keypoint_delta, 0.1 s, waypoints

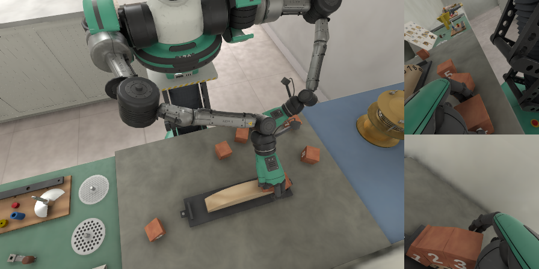R 216 639 192, 6 100 -7, 27 -8 -96, 77, tips 15 1 125, 24 93 125, 7 92 125, -10 41 61, -22 40 55. L 243 721 470, -17 97 15, 91 9 41, 44, tips 15 -16 124, 24 -75 125, 6 -75 125, -10 -41 64, -21 -40 57. Base. Camera 759, -1 86 51, 100 1 0

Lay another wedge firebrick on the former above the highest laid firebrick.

R499499500500501505502500497t500499500i500501500m500501500r500499504l501498503 L500500500487499494513502506t503463489i498521496m499520494r500500497l500500497 B500500500
